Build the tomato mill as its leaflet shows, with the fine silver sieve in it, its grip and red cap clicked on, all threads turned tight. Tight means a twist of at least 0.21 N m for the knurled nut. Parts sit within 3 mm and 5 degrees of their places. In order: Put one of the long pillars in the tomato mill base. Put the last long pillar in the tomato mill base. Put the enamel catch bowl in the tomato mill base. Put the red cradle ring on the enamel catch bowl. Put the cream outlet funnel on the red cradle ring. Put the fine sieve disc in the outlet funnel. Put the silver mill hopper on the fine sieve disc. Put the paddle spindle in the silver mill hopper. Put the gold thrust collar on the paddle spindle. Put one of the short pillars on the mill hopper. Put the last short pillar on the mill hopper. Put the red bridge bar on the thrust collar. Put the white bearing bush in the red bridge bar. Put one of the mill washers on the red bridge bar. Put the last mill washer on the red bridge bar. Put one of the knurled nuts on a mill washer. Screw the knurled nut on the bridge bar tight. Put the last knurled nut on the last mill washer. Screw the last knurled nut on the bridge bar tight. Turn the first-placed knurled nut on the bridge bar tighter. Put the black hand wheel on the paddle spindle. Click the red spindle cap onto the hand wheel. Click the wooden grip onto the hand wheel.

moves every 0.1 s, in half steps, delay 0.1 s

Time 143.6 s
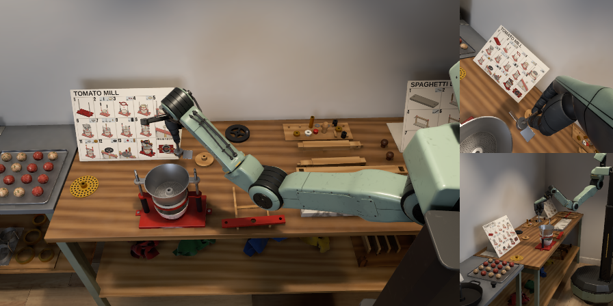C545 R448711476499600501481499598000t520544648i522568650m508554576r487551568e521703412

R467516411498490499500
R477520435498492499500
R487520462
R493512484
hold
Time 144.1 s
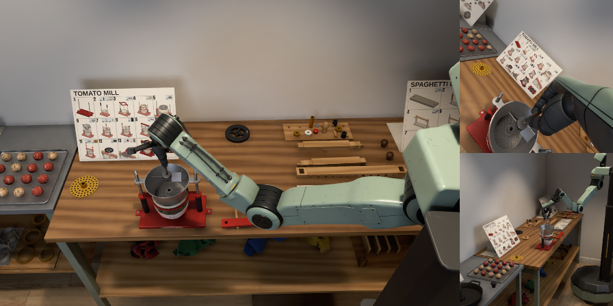C545 R441716458501600500474500596000t520544648i522568650m508554576r487551568e520706404

hold
hold
hold
hold
hold
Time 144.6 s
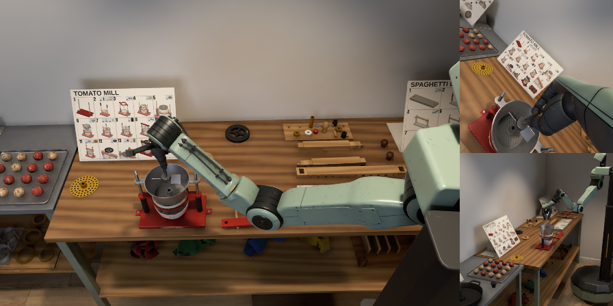C545 R441716458500600500474500596000t520544648i522568650m508554576r487551568e520706404

hold
hold
R500516500502498501500
R502534501504496501500
R501544503504496501500
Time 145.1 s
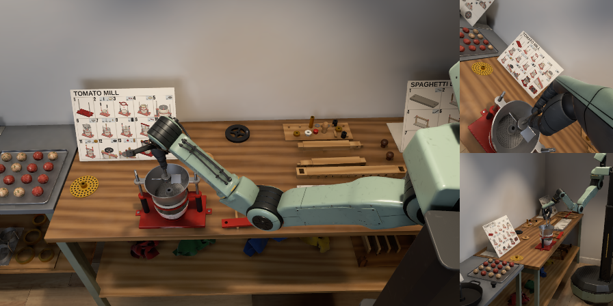C545 R441719458500600501473499596000t520544648i522568650m508554576r487551568e522709403

R500542504503498503500
R501534503
R500524500502498501500
R500516500
R500510500
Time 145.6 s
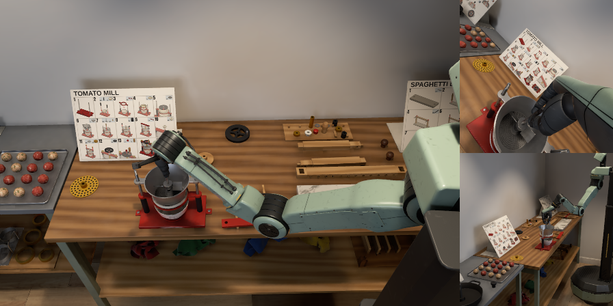C545 R441729459499600503471497596000t520544648i522568650m508554576r487551568e525714402

R500504500
hold
R503500499
hold
hold
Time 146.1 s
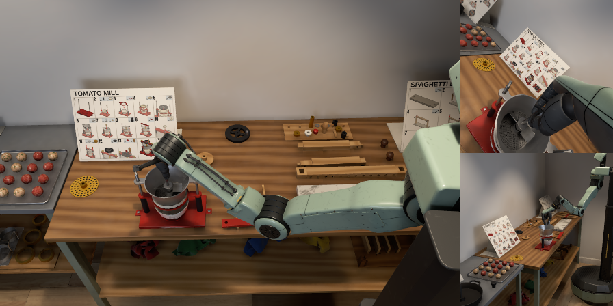C545 R441730459499600503470497595000t520544648i522568650m508554576r487551568e525714402

R500504500
R500508500
R501510498
R501510498
hold
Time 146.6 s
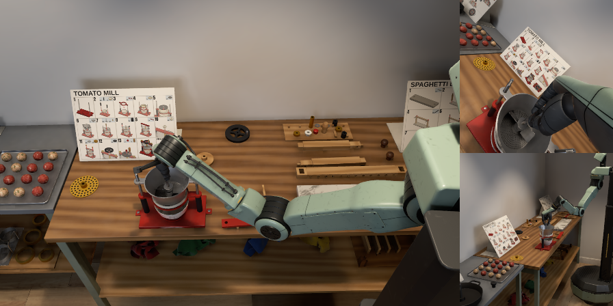C545 R441732459499600503470497595000t520544648i522568650m508554576r487551568e526715401

hold
R502498501
hold
Rt501507498i501493497r500501500
Rt500502499i500497499r500501500
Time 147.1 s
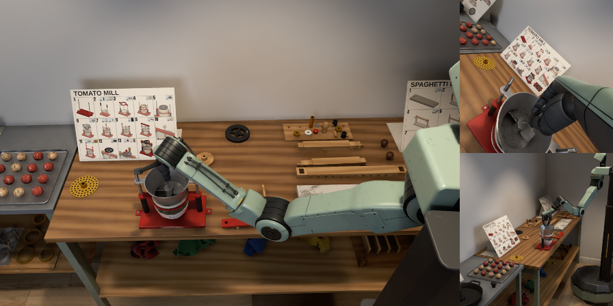C545 R441733459499600503470497595000t520544648i522568650m508554576r487551568e526715401

Rt500499500i500501500r500499500
Rr500499500
Rt500499500i500501500
Ri500501500
R500500500t500497500i499503500
Rt500493500i499508500m500498503r500499503
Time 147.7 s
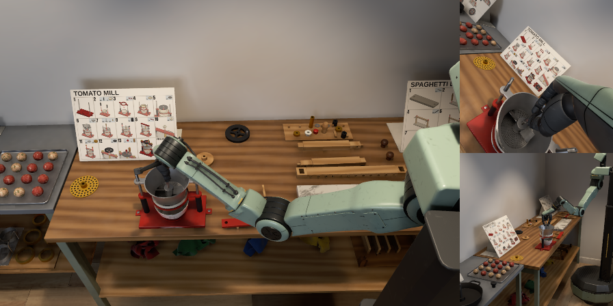C545 R441733459499600503470497595002t520541648i522570650m508554576r487551568e526715401

Rt500490500i499511500m500499505r500499506
Rt500493500m500499510r500500508
Rr500499507
Ri499501500m500500504r500499506
R500496500m500500503
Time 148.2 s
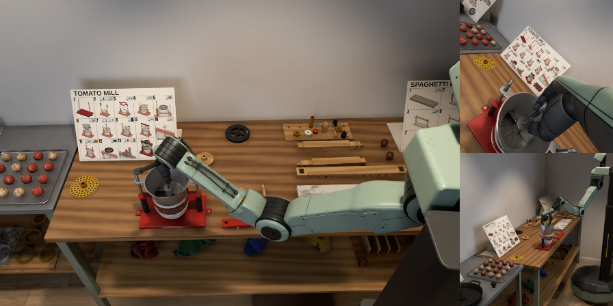C545 R441733459499600503470497595015t520532648i521581650m508552585r487549577e526715401

R500480500m500500503
R501462498r500500501
R501450498m500500503
R500448500
R500452500
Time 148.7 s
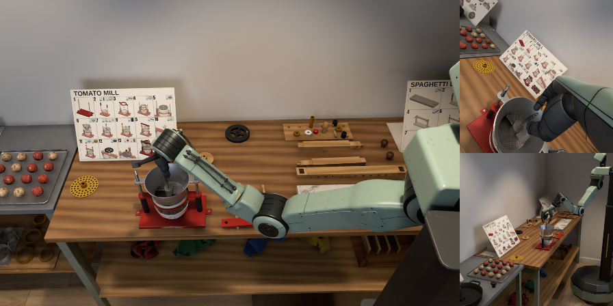C545 R441722459499600503470496595015t520532648i520581650m508552589r487549579e523711403

R502462501
R500478500
hold
hold
hold
hold
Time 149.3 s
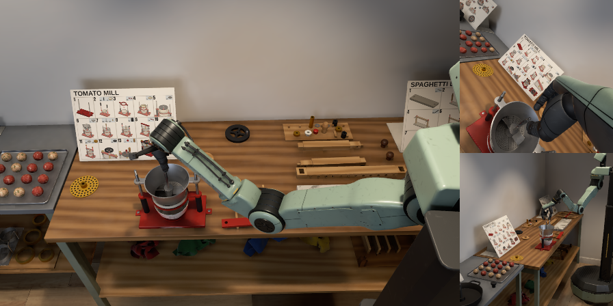C545 R441717459499600503471497595015t520532648i520581650m508552590r487549579e521709403

Rt500495502i500507502m499500505
Rt499482503i499521502m498506526
Rt500468502i506533501m497533551
Rt500463498i507532498m499561553
Rt501471496i509524497m501561533
Ri506513497m502541510
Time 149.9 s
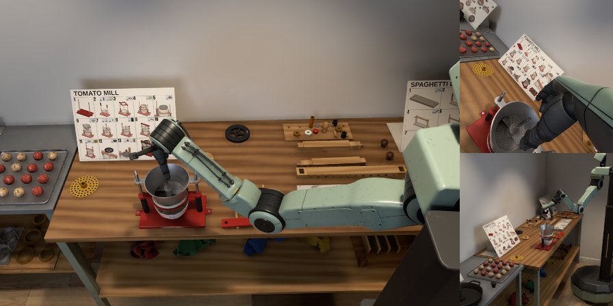C545 R441717459499600503470497595089t519497650i526616651m506594647r487549579e522709403

Rm502521500
hold
R506498502t500501501i501496501m500497500
R523498518500504500500t500505501i501492501m500490500
R544498535500506500500t500509501i500489501m500488500
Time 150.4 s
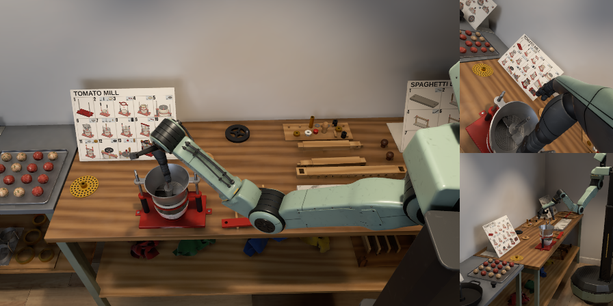C545 R443717460499600503472496596113t520488648i531621650m508619650r487549579e522709404

R565496552498508499500t500511501i500489500m500489500
R578494564498510499500t500510501i500490500m500490500
R584496569500510500500t500507499i500490499m500489500
R583496566500510500500t499505499i500490500m500489500
R582500563498510499500t499507499i500489500m500489500
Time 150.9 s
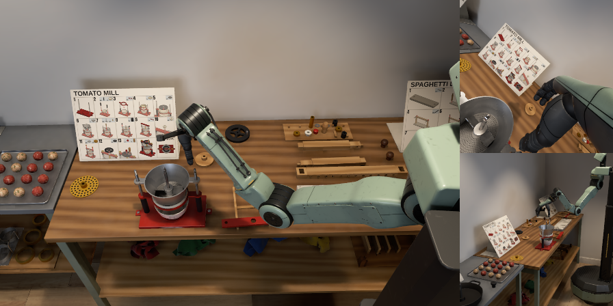C545 R464716477498600503480497598082t520502649i531604650m508602650r487549579e532715413

R581506565499510497500t500509500i500489500m500489500
R581512565501512498500t500511500i500489500m500489500
R580520565500512500500t500511500i500489500m500490500
R578528564500510500500t500511500i500495500m500495500
R579534562501510498500t500511500i500495500m500496500
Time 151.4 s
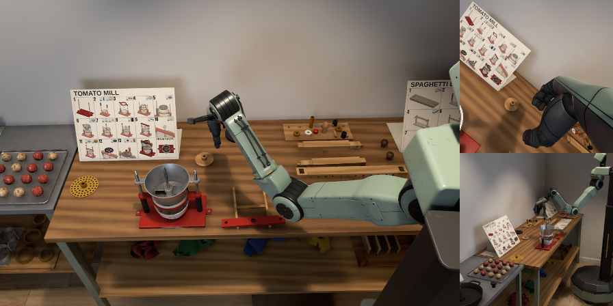C545 R484720493499600502489498599053t519516649i531589650m508587650r487549579e541719420

R579536562501510498500t500510500i500497500
R577540561498510499500t500501500m500497500
R577540561500510500500t500499500i500499500m501500500
R577540559500510500500t500502500
R577540561500510500500i500499500m500500499
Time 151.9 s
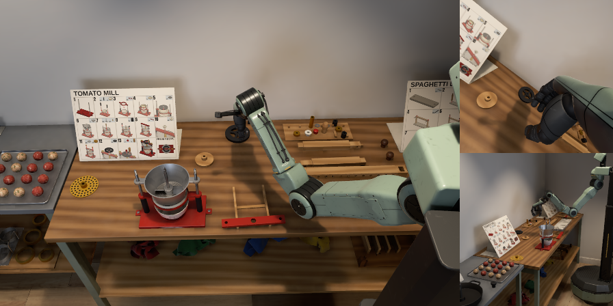C545 R509732512499600501500499600042t519523649i531585650m509584650r487549579e557726427

R577540561501510498500t501507499i500497499m500497499r500500498
R577540561501510498500t500502500i500499500m499500500r500500501
R577538561502510501500i500501500m500501501r500500501
R579540562502510501500
R579540562500510500500
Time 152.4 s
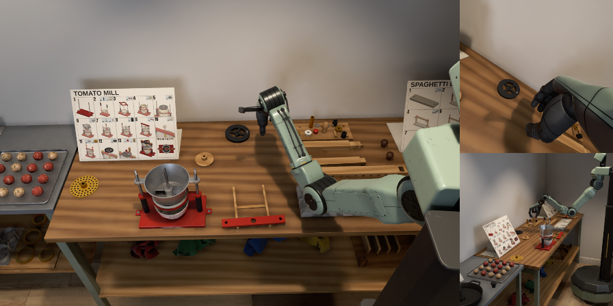C545 R530743529500600501509499600038t520527649i531584650m508584650r487549580e568728432

R577538561500510500500
R577536561503510499500
R579532562503510499500
R579528562502510501500
R580526565502510501500
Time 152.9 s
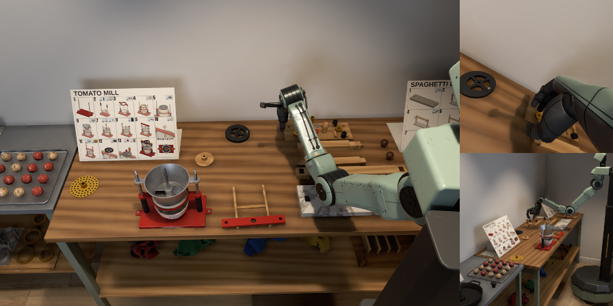C545 R552753546500600500518500598038t520527649i531585650m508585650r487549580e578725439

R581524565502510501500
R581520565502510501500
R581518565501512498500
R580516565501512498500
R576516563503510499500
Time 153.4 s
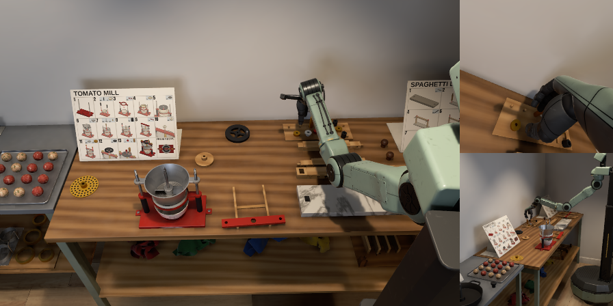C545 R576759564500600499529501596038t520527649i531585650m508585650r487549580e586715451

R560512550502508501500
R540506534
R521502517503502499500
R506500507
hold
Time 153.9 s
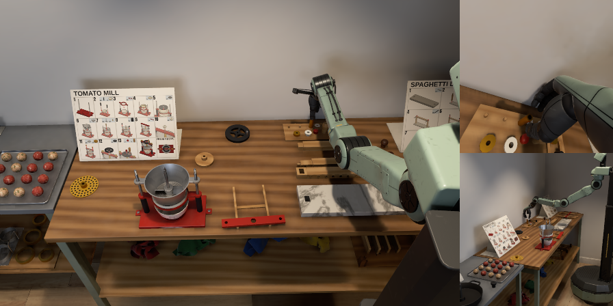C545 R586761572500600499532501595038t520527649i531585650m508585650r487549580e590708457

hold
hold
R500500500
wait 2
R500516500
R500530500
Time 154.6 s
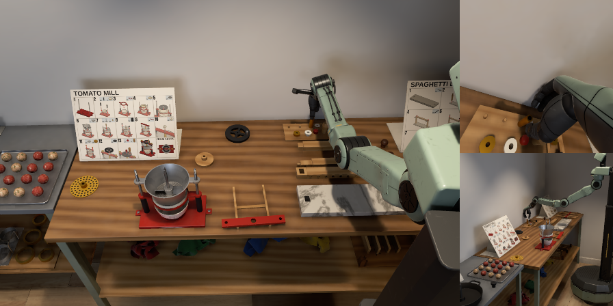C545 R586761573500600500532500595038t520527649i531585650m508585650r487549580e590708457

R499534502
R499528502
R500522500
R500516500
hold
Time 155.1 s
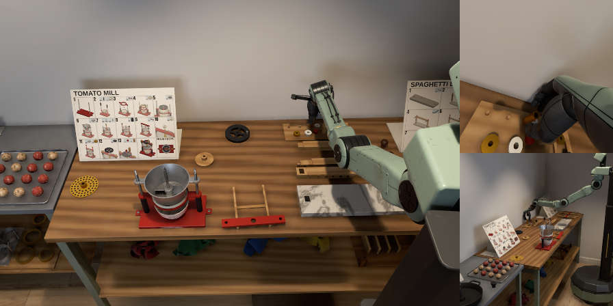C545 R586770573500600500532500595038t520527649i531585650m508585650r487549580e590707457

hold
R500500500
hold
Rt500502500i500499500m500498500
Rt500506500i500495500m500494500
hold
Rt500505500i500495500m500494500
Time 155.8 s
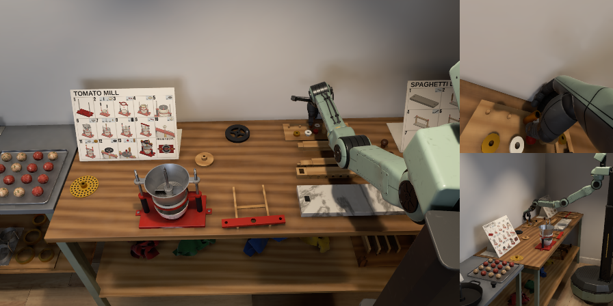C545 R586770573500600500532500595032t520531649i531582650m508581650r487549580e590707457

Rt500505500i500495500m500494500
Rt500504500i500495500m500494500
Rt500504500i500495500m500494500
Rt500505500i500495500m500494500
Rt500505500i500495500m500494500
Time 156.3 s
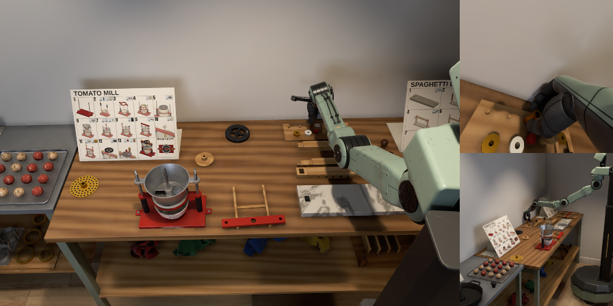C545 R586770573500600500532500595018t520537649i531575650m508573650r487549580e590707457

Rt499505500i500495500m500494500
Rt499500500i500495500m500499499
Ri500495500
Ri500495500
Ri500494500
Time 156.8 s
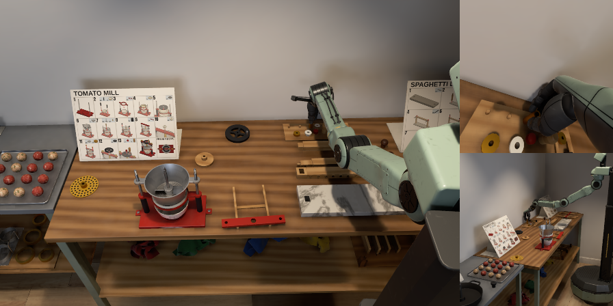C545 R586770573500600500532500595011t519539649i531568650m508569650r487549580e590707457

Rt501507498i500499499m500497499r500500499
Rt501513497i499498498m500495498r500500496
R501498498t502517495i498496497m499494497
R497482497t501512497m499495498r500500496
R489466491t501508497i499495498r500500497
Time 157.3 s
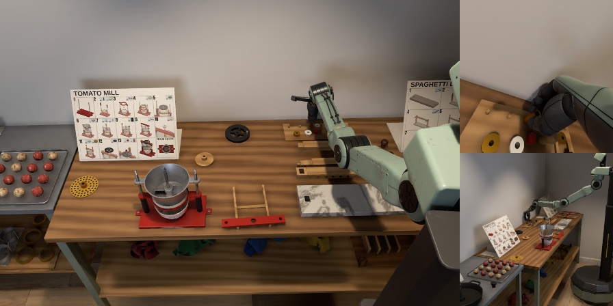C545 R586770573500600500532500595007t520542649i531567650m508569650r487549577e590708457

R466464473500496500500t501509497r500500497
R443468453500494500500r500500497
R428468443500492500500t501511497i499494498m500495498r500501497
R423468439498492499500t501512497m500494498r500501497
R422468436498492499500r500501497
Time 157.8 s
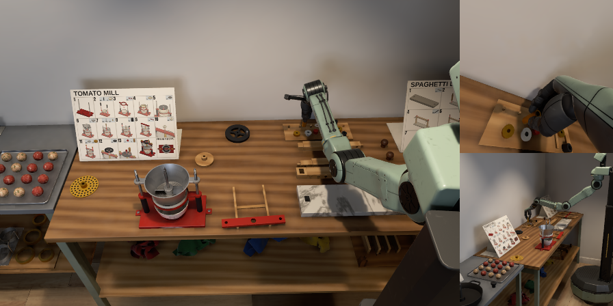C545 R572760562500600501528499596007t520542648i531567650m508568650r487549572e584719447

R420466435498492499500m500494497r500501497
R420466435497492501500
R420466437497492501500
R420466435498492499500r499501499
R420464435498490499500
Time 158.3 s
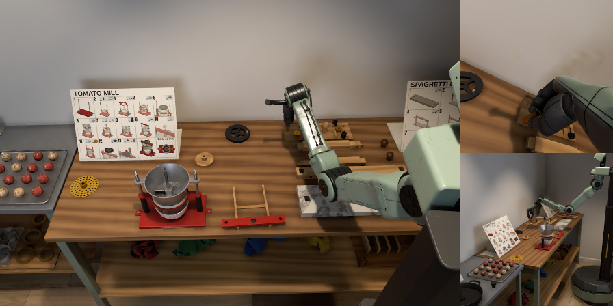C545 R550751545500600501521499598007t520542649i531567650m508568649r487550568e575726437

R420466435497490501500
R420466437497492501500
R420466437498492499500
R420464437498492499500
R420464437498492499500
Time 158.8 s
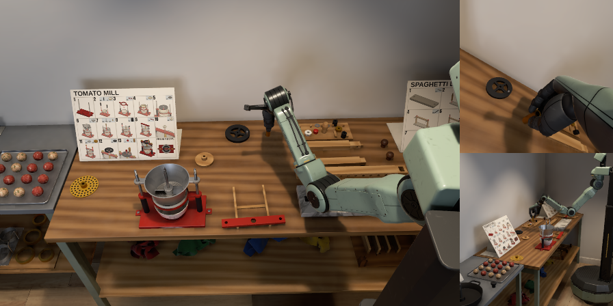C545 R528741527500600501513499599007t520542649i531567650m508568649r486551568e565727431

R420464437498492499500
R420464435497490501500
R420466435497490501500
R421466438498492499500
R421466438500492500500
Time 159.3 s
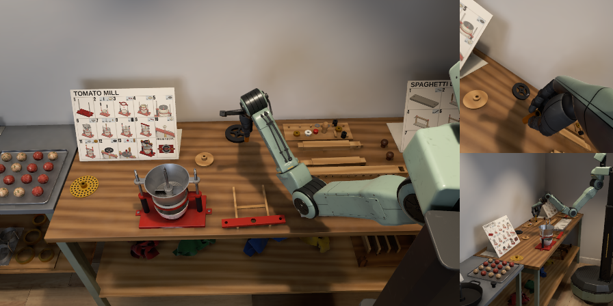C545 R506732509500600500505500600007t520542649i531567650m508568649r486551568e553725425

R422464436500492500500
R422464436498492499500
R422464436497492501500
R423466439499492502500
R421466438500492500500
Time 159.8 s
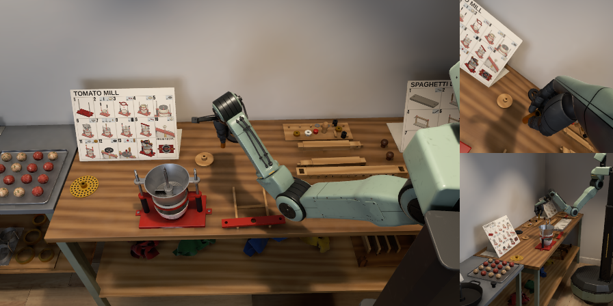C545 R484722492500600500497500600007t520542649i531567650m508568649r486551568e540719419

R422466436500492500500
R422464436500490500500
R424464437497490501500
R424464437497492501500
R423464439500492500500
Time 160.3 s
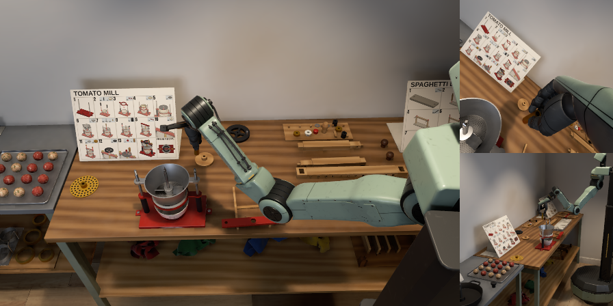C545 R462712474500600500489500599007t520542649i531567650m508568649r486551568e526709412

R423464439502492501500
R426466438499492502500
R440472450499494502500
R460480466499496502500
R479490483
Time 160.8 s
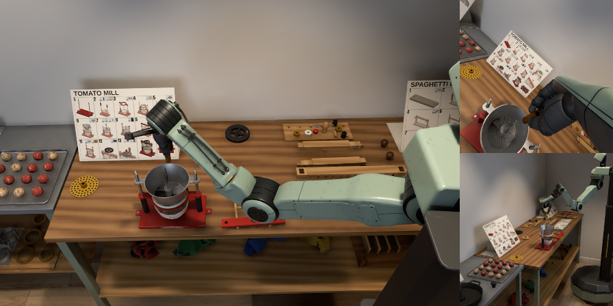C545 R442704459501600500482500598007t520542649i531567650m508568649r486551568e515698405

R493496495
R500498500
hold
hold
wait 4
R499518502
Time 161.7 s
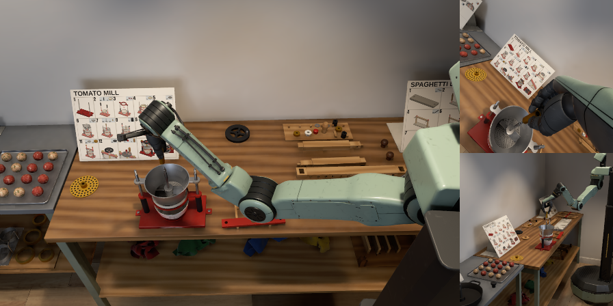C545 R441703458500600500482500598007t520542649i531567650m508568649r486551568e515697404

R501538503
R501540503
R499528502502498501500
R500524500
R501524498500500500500
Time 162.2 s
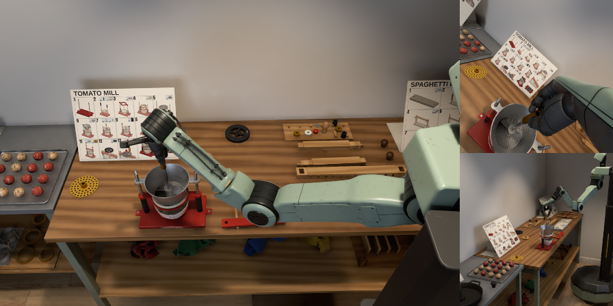C545 R440712458500600500481500598007t520542649i531567650m508568649r486551568e518703404

R501524498
R500522500
R500514500
hold
hold
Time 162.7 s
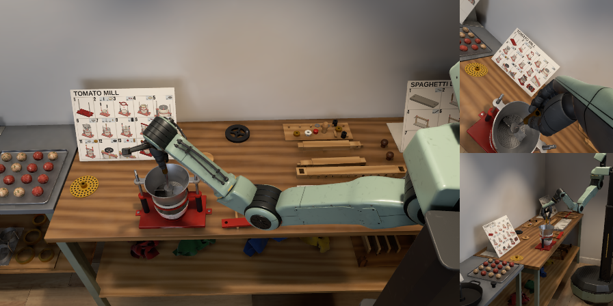C545 R441716458500600500481500598007t520542649i531567650m508568649r486551568e519705403

hold
hold
hold
R502496501
R502496501
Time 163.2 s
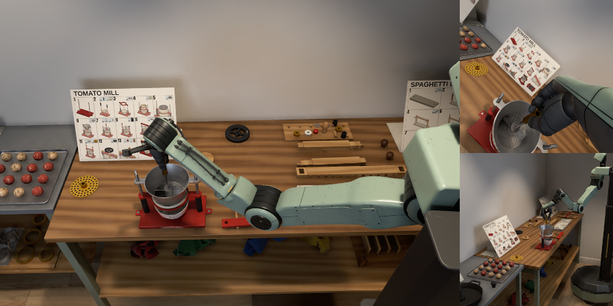C545 R440717458500600500481500598007t520542649i531567650m508568649r486551568e519705403

hold
hold
R501516498i498493497m500493497
R501534496
R501548498
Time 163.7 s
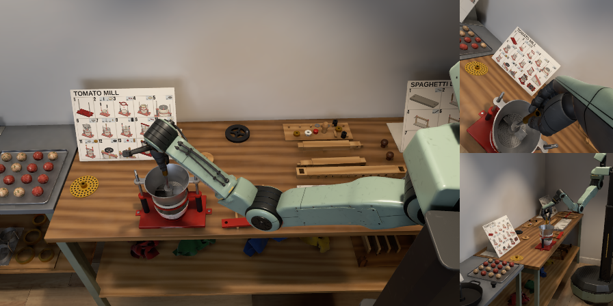C545 R441720458500600500481500598007t520541649i531566649m509568649r486551568e520707403

R500556500
R500556500
R503550499
R501534498
R500522500t501510497i499495499m499494498
